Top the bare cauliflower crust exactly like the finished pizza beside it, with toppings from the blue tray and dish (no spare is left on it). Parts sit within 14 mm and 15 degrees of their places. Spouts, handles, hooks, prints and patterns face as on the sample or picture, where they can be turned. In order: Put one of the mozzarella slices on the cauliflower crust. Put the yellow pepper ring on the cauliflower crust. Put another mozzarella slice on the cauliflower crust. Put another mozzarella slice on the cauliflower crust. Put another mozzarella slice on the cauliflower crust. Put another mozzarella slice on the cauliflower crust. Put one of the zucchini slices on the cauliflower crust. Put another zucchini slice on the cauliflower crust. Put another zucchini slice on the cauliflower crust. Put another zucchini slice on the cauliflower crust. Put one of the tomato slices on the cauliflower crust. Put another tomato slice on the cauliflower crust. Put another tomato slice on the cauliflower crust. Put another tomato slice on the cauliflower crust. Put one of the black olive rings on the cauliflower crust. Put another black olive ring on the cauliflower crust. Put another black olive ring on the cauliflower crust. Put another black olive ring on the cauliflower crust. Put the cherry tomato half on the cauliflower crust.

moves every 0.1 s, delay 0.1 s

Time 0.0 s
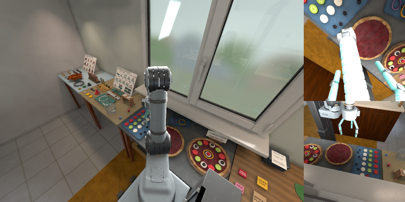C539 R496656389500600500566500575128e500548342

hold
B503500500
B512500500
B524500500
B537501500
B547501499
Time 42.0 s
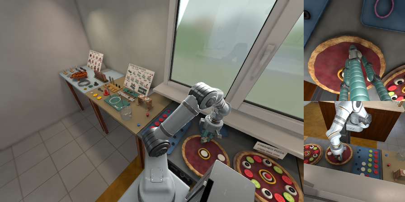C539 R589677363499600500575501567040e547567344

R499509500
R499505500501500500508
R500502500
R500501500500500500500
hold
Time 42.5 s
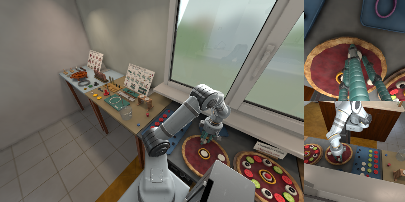C539 R589680363499600500575500567048e549569344

hold
hold
hold
R500494500
R499487501500500500503
R491484506
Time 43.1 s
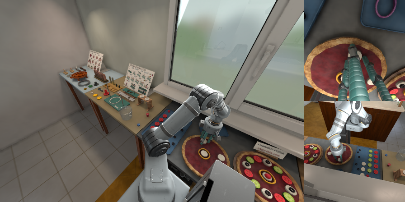C539 R589679363499600500575500567048e548569344

R482486513
R469490522
R459493529
R455496532
R455499532
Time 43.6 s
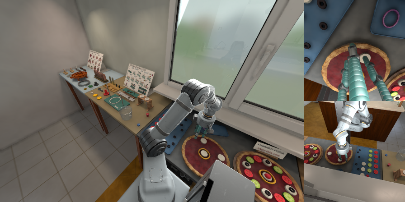C539 R577673372499600500575500566051e537564347

R455500532
R454501532
R454503532
R456507532
R463512527
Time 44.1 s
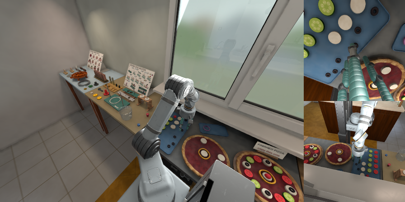C539 R553673389500600500575500566051e522563355

R471516521
R483516512
R494513504
R500507500
hold
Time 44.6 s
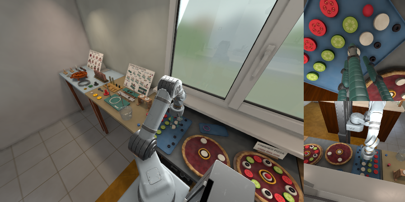C539 R540680398499600500575501566051e515568362

R500500500
hold
R500501500
R499505500
R498509501
R499510501
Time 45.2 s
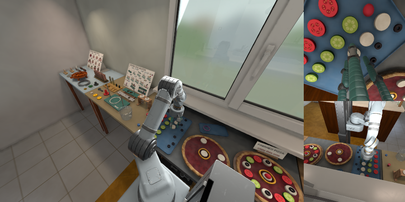C539 R540682398499600500575501567051e516568362

R500507501500500499490
R500504500
R500502500
hold
R501500500500500500497
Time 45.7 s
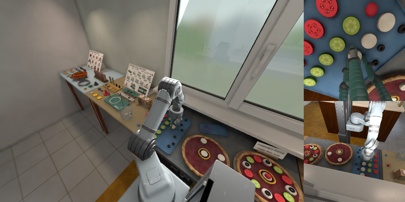C539 R539685398500600500575500567042e516570364

hold
hold
R500500500500500500496
R500500500500500500508
hold
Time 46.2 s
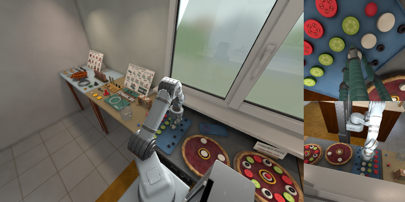C539 R539685398500600500575500566042e516570364

hold
R500493500
R501486499
R504478491
R508474481
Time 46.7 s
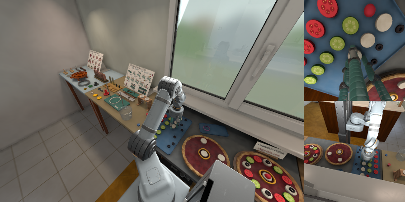C539 R540682398500600500575500567042e515569362

R515477467500500501500
R520485456
R523493450
R524497448
R523500449
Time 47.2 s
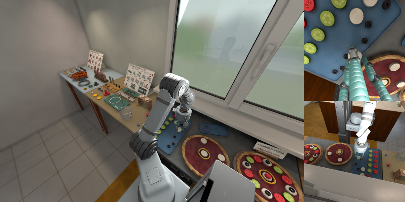C539 R548672380499600501575500567042e518559349

R523501449
R523501448e511498476
R523500448e512498476
R523500449
R524500449
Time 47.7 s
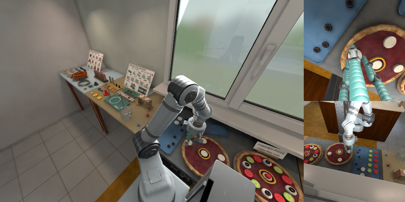C539 R560672353499600501575500567042e524556336

R524501449
R523502449
R521504452
R519506458
R515509468
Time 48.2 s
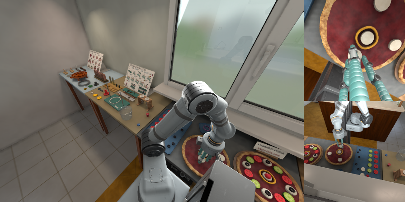C539 R573673326499600501575500567042e535555323

R510511479
R504512490
R501511498
R500508501
R500505500500500500510
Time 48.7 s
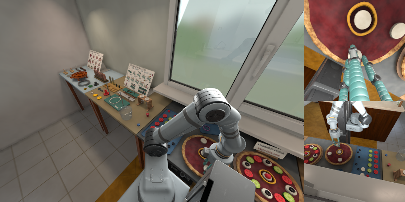C539 R577679316499600500575500567042e542558318

R500503500500500500506
hold
hold
hold
hold
